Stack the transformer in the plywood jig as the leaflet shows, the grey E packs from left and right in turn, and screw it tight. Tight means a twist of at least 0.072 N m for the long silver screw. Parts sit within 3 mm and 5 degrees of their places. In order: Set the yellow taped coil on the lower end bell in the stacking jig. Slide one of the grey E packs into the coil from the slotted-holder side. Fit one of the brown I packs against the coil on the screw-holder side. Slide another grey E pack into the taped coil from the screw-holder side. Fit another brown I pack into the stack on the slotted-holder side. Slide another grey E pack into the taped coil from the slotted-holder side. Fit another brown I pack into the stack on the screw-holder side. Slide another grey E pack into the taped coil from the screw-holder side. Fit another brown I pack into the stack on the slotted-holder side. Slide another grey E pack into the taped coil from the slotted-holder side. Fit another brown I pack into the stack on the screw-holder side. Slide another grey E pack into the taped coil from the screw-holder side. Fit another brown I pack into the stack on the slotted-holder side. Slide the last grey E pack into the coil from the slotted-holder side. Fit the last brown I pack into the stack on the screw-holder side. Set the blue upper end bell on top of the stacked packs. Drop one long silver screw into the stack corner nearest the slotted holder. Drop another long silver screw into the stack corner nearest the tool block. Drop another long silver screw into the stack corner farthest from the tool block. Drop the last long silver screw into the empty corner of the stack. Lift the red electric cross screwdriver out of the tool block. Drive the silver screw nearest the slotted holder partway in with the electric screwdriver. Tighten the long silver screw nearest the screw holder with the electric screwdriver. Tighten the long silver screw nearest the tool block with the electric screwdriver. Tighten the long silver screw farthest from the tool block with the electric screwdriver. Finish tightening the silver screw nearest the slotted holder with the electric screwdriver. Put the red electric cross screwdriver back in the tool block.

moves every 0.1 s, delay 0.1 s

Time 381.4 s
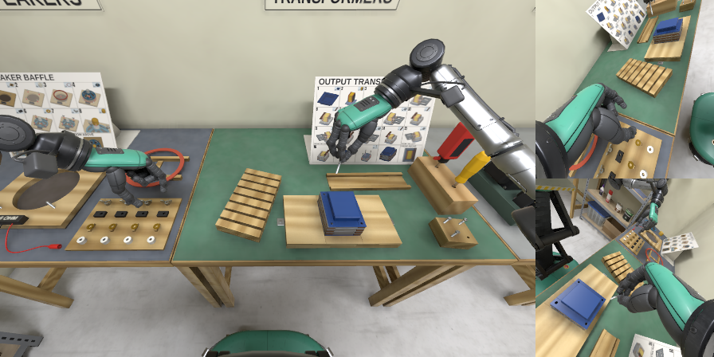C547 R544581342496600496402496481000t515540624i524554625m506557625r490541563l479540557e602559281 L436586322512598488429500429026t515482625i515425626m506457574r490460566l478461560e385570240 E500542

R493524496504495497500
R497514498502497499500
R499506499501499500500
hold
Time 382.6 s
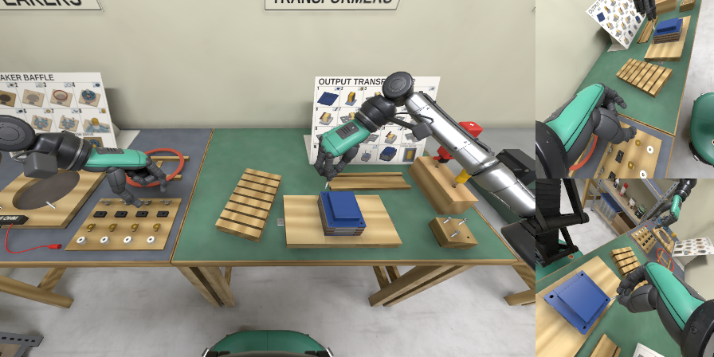C547 R542591341500600501403500474000t515540624i524554625m506557625r490541563l479540557e602562280 L436586322512598488429500429026t515482625i515425626m506457574r490460566l478461560e385570240 E500542

R501507500
R501508500
R501507500500500501500
R500505500
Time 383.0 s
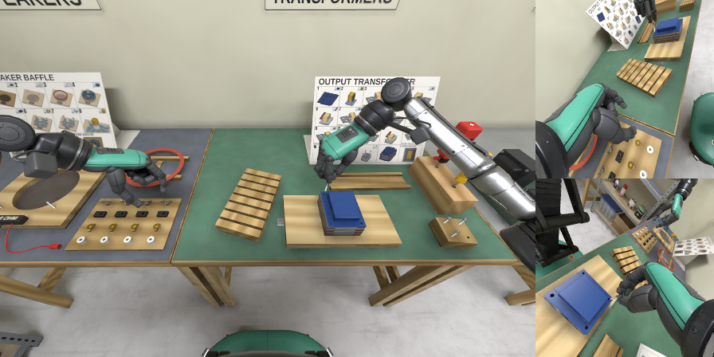C547 R542594341499600500403499474000t515540624i524554625m506557625r490541563l479540557e602563279 L436586322512598488429500429026t515482625i515425626m506457574r490460566l478461560e385570240 E500542

R500502500
hold
hold
R500500499
hold
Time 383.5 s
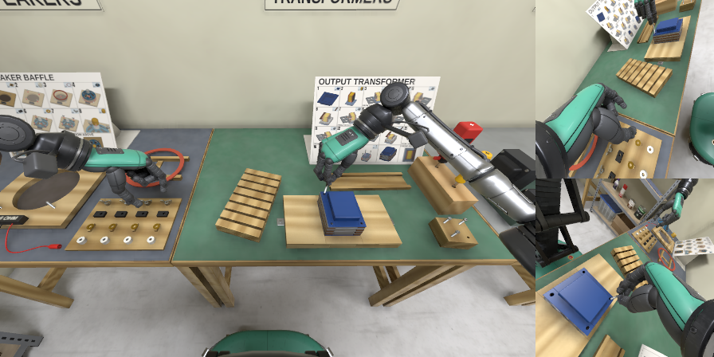C547 R542595341498600500403498474000t515540624i524554625m506557625r490541563l479540557e602563279 L436586322512598488429500429026t515482625i515425626m506457574r490460566l478461560e385570240 E500542

R500500500
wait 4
R500500500499500500500
hold
hold
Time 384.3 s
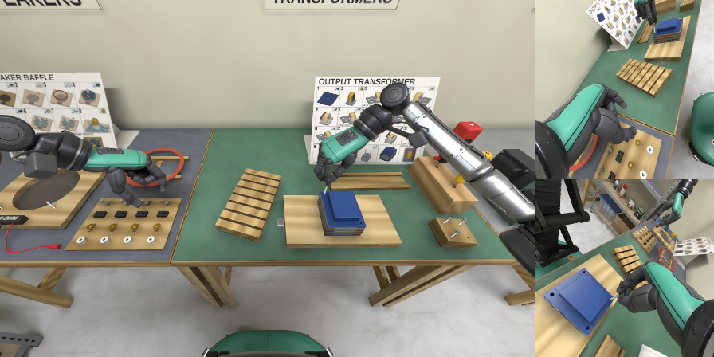C547 R542595341498600499403498474000t515540624i524554625m506557625r490541563l479540557e601563279 L436586322512598488429500429026t515482625i515425626m506457574r490460566l478461560e385570240 E500542

R499501500499500499500
hold
R500501500
R500501500
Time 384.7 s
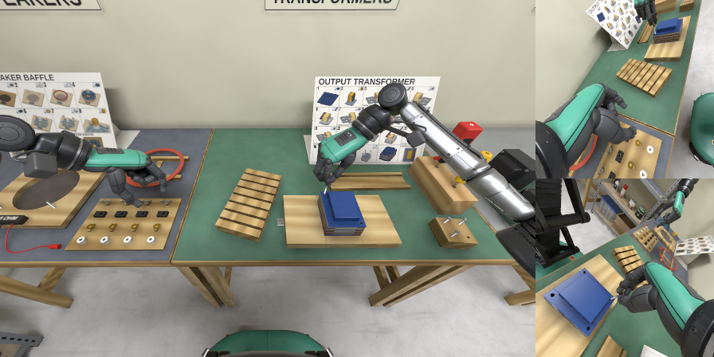C547 R542595341499600498403499474000t515540624i524554625m506557625r490541563l479540557e601563280 L436586322512598488429500429026t515482625i515425626m506457574r490460566l478461560e385570240 E500542

R500502500
R499502500
R499503500
R500503500
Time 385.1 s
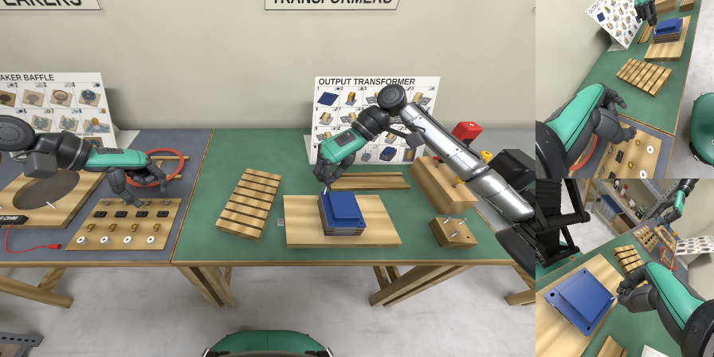C547 R542596341499600498403499474000t515540624i524554625m506557625r490541563l479540557e601564280 L436586322512598488429500429026t515482625i515425626m506457574r490460566l478461560e385570240 E500542

R501504500
R501504500
R500505500
R500505500
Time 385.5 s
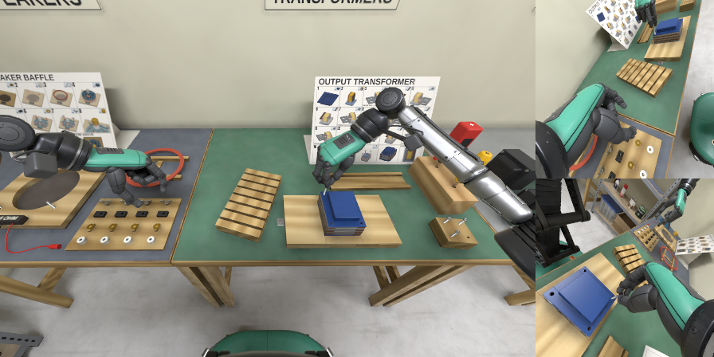C547 R542598341499600498403499474000t515540624i524554625m506557625r490541563l479540557e601564279 L436586322512598488429500429026t515482625i515425626m506457574r490460566l478461560e385570240 E500542

R500505500
R500505500
R500505500
R500505500
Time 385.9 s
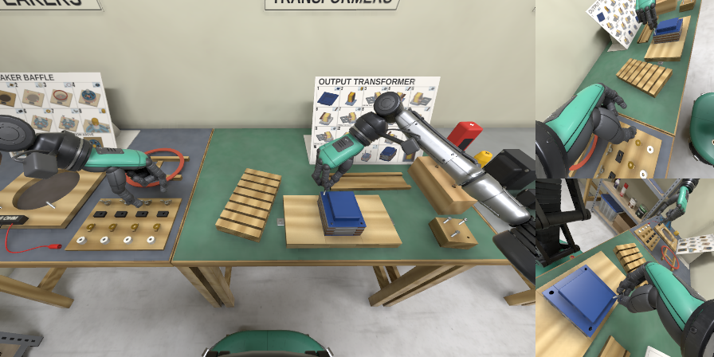C547 R542601341499600498403499474000t515540624i524554625m506557625r490541563l479540557e600565279 L436586322512598488429500429026t515482625i515425626m506457574r490460566l478461560e385570240 E500542

R500505500
R500505500
R500504500
hold
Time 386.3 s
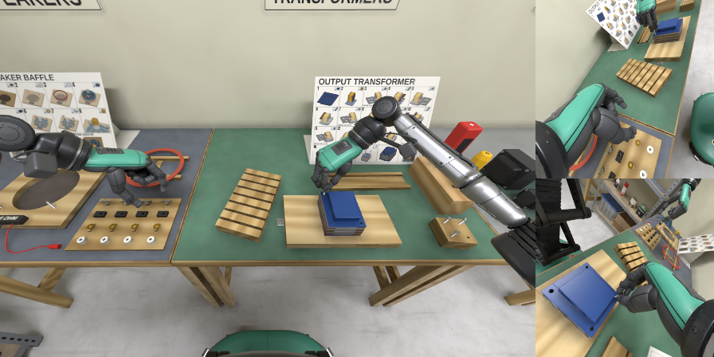C547 R542603341499600498403499474000t515540624i524554625m506557625r490541563l479540557e600566279 L436586322512598488429500429026t515482625i515425626m506457574r490460566l478461560e385570240 E500542

R500501499
hold
hold
hold
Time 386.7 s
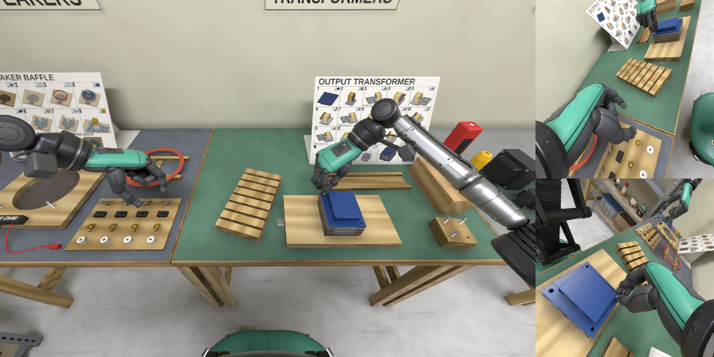C547 R542603341499600498403499474000t515540624i524554625m506557625r490541563l479540557e600566279 L436586322512598488429500429026t515482625i515425626m506457574r490460566l478461560e385570240 E500542

Rt500502500i500499500m500499500
Rt500501500i500499500m500499500
Rt500499500i500501500m500501500
Rt500498500i500502500m500502500
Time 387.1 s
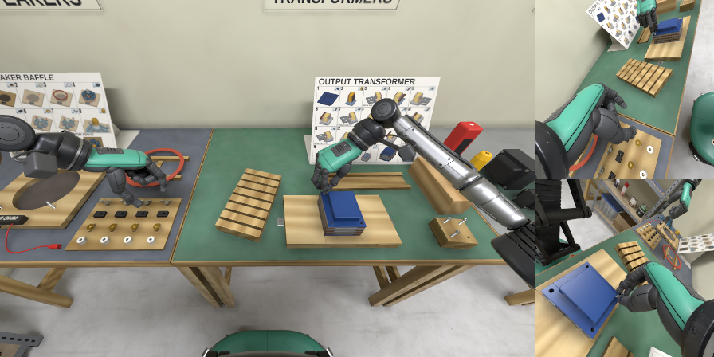C547 R542603341499600498403499474001t515539625i524554626m506557625r490541563l479540557e600566279 L436586322512598488429500429026t515482625i515425626m506457574r490460566l478461560e385570240 E500542

Rt500497500i500503500m500503500
Rt500497500i500504500m500503500
Rt500493500i500508500m500507500r500500501l500500501
Rm500504500r500500502
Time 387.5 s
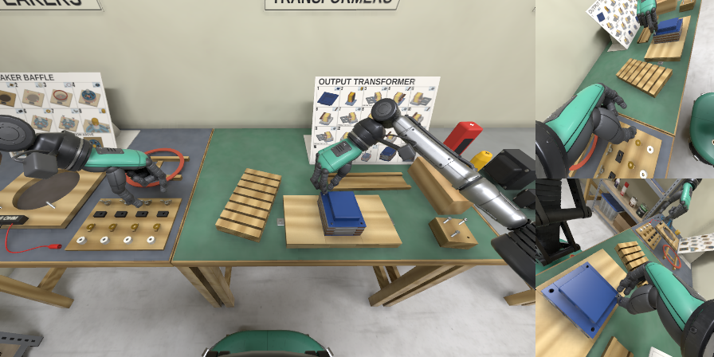C547 R542603341499600498403499474010t514535625i524559626m506561625r490541563l479540557e600566279 L436586322512598488429500429026t515482625i515425626m506457574r490460566l478461560e385570240 E500542

Rl500500502
Rr500500502
Rl500499501
Rr500499501
Rl500499501
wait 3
R500498500
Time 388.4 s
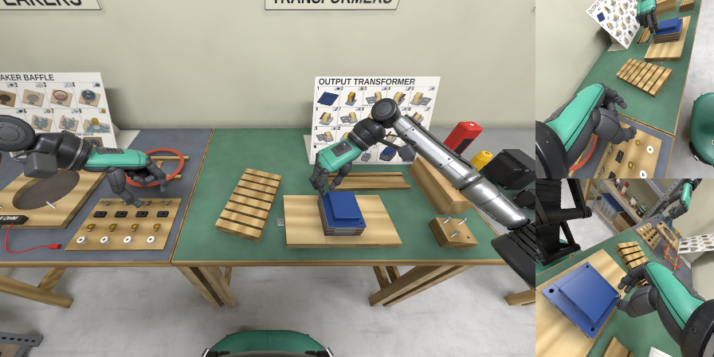C547 R542603341499600498403499474018t515531625i524563626m506564625r490540566l478539560e600566279 L436586322512598488429500429026t515482625i515425626m506457574r490460566l478461560e385570240 E500542

R500494500
R500489500
R500484500
R500483500
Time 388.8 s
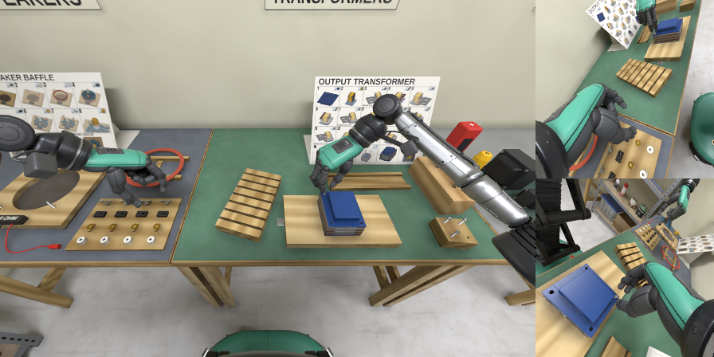C547 R542599341499600498403499474018t515531625i524563626m506564625r490540566l478539560e601565279 L436586322512598488429500429026t515482625i515425626m506457574r490460566l478461560e385570240 E500542

R500487500
R500492500e503495501
hold
hold
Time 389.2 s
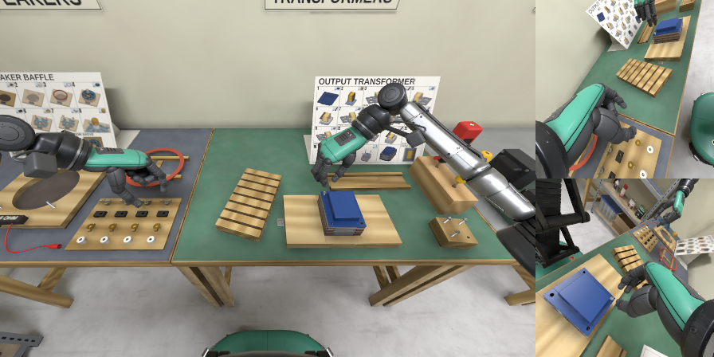C547 R542595341499600498403499474018t515531625i524563626m506564625r490540566l478539560e601563280 L436586322512598488429500429026t515482625i515425626m506457574r490460566l478461560e385570240 E500542

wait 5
R500498500
R500492500e502493502
R499482501501499500500e505483504
R499472501e508474506
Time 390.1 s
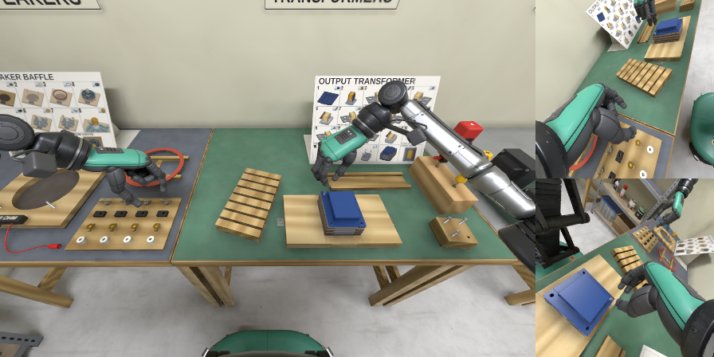C547 R542593341499600498403499474018t515531625i524563626m506564625r490540566l478539560e602559281 L436586322512598488429500429026t515482625i515425626m506457574r490460566l478461560e385570240 E500542

R500466500e509469507
R502466499e509468505
R503469499499500500500e508470502
R504477498499501500500e506477501
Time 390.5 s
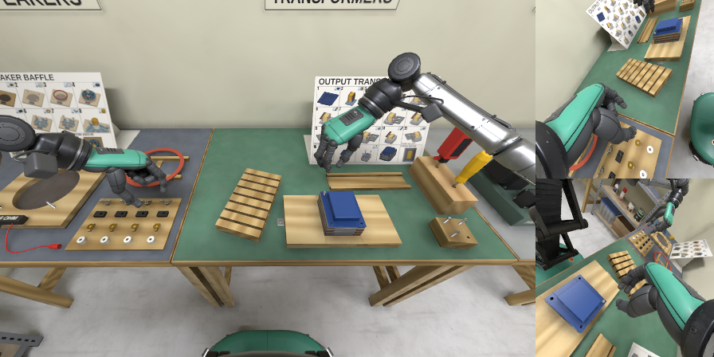C547 R542580342499600499404499473018t515531625i524563626m506564625r490540566l478539560e606546283 L436586322512598488429500429026t515482625i515425626m506457574r490460566l478461560e385570240 E500542

R503488499e504488500
R501496499
hold
hold
